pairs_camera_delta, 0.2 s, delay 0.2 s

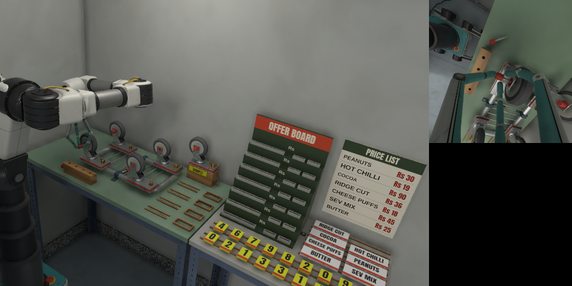R -640 9 1689, -9 85 52, 53 -40 75, 23, tips 0 -18 199, 16 8 199, -16 8 199. Base. Camera 981, 13 -88 -45

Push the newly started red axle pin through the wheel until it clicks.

position x=-10 y=+10 z=-19 rotation rx=-0.5 ry=-2.0 rz=-0.8 grip=+3 thumb thumb_x=+0 thumb_y=-1 thumb_z=+0 index index_x=+1 index_y=+1 index_z=+0 middle middle_x=-1 middle_y=+1 middle_z=+0 | base forward=+0 left=+0 turn_left=+0.0
